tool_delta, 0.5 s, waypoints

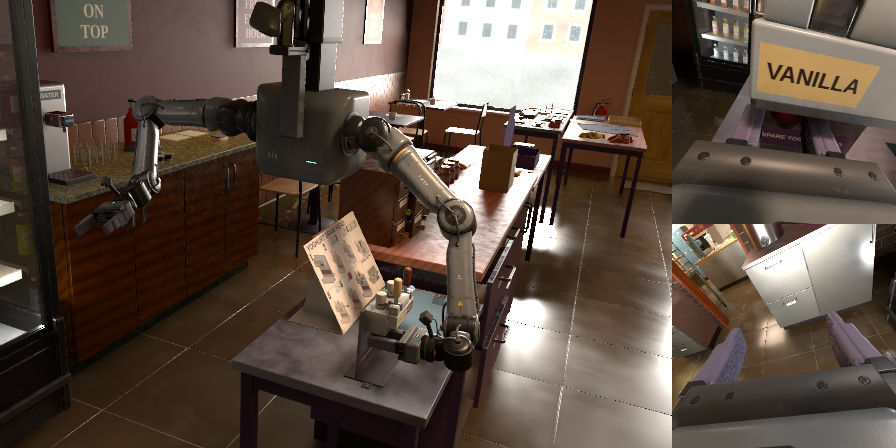R -644 599 1619, -30 24 -92, -91 22 36, 94. L 147 750 1365, -91 7 40, 41 0 91, 42. Base. Camera 860, 2 32 95, 100 -6 0

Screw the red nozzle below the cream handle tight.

R501500500 L500510499501500500499 B500500500
